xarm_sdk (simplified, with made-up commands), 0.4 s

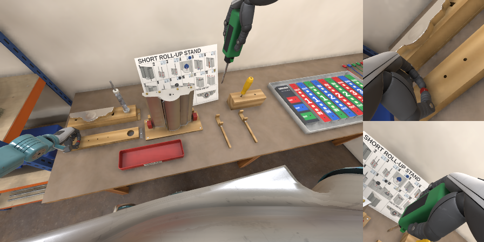R 472 -256 428, 0 0 -100, 100 -4 0, 36, tips 15 20 124, 24 71 125, 6 71 125. L 500 403 20, 1 0 -100, -100 4 -1, 1, tips 17 -35 107, 18 -57 108, 6 -45 62. Base. Camera 119 -17 622, 53 -13 -84, -24 -97 0
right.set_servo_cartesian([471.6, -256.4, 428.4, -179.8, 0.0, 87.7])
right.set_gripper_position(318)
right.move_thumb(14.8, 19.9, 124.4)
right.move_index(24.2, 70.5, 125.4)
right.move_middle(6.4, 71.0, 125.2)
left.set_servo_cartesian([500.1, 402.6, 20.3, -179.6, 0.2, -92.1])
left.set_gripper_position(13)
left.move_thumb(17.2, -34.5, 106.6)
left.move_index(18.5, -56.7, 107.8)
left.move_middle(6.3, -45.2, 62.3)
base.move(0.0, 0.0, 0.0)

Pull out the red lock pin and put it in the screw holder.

right.set_servo_cartesian([471.4, -256.2, 429.5, -179.8, 0.0, 87.7])
right.set_gripper_position(184)
right.move_thumb(17.5, 50.9, 115.4)
right.move_index(22.2, 53.8, 120.5)
right.move_middle(5.2, 55.0, 118.3)
left.set_servo_cartesian([500.1, 403.7, 19.2, -179.6, 0.2, -92.1])
left.set_gripper_position(0)
left.move_thumb(18.2, -40.0, 104.6)
left.move_index(19.5, -51.2, 104.8)
left.move_middle(6.3, -45.2, 62.4)
base.move(0.1, 0.0, 0.0)
